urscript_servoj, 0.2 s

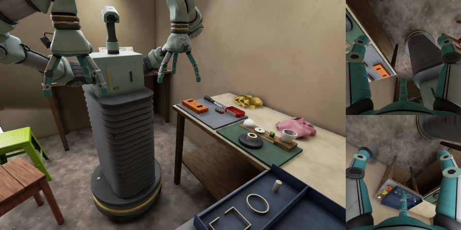R joints 130 45 -95 92 -119 146 83, 446 -281 331, -1 1 -100, 0 100 1, 142, tips 0 -82 147, 71 41 147, -71 41 147. L joints 129 14 -101 74 -97 124 -74, 494 48 328, -1 1 -100, 0 -100 -1, 142, tips 0 82 147, 71 -41 147, -71 -41 147. Torso joints 255. Base. Camera 972 -384 489, -67 58 -46, 64 76 3
servoj([2.2614, 0.7890, -1.6536, 1.5996, -2.0771, 2.5477, 1.4411]) # right
rq_move(0) # right
set_thumb([0.000, -0.082, 0.147]) # right
set_index([0.071, 0.041, 0.147]) # right
set_middle([-0.071, 0.041, 0.147]) # right
servoj([2.2544, 0.2408, -1.7667, 1.2876, -1.6858, 2.1607, -1.2887]) # left
rq_move(0) # left
set_thumb([0.000, 0.082, 0.147]) # left
set_index([0.071, -0.041, 0.147]) # left
set_middle([-0.071, -0.041, 0.147]) # left
set_torso([0.255])
set_base([0.000, 0.000, 0.0000])

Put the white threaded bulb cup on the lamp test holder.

servoj([2.2636, 0.7843, -1.6495, 1.6055, -2.0764, 2.5503, 1.4493]) # right
servoj([2.2563, 0.2522, -1.7631, 1.3006, -1.6851, 2.1580, -1.2830]) # left
set_base([0.006, -0.004, -0.0042])
